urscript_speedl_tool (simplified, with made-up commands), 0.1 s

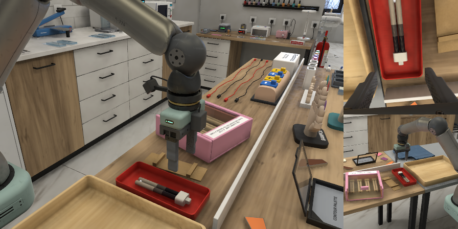R 34 333 499, 2 100 -1, 51 0 86, 70. Camera 1283, 1 42 91, 100 -3 0

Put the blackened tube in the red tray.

halt
